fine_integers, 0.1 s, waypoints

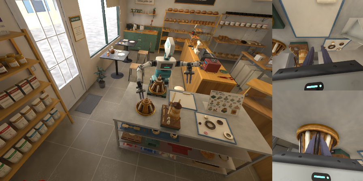R 708 -452 61, 61 18 -77, -34 94 -5, 23. L 594 198 299, 63 -7 -78, 10 99 0, 31. Base. Camera 1853 -672 1202, -77 8 -64, 6 100 5
70766,-45165,6117,-4533,24168,912,2280,59372,19835,29896,1217,24567,-474,3111,0,0,0

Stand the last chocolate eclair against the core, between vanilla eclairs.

70848,-45165,5906,-4525,24172,916,3276,59386,19738,29821,1219,24564,-474,3111,-1,0,0
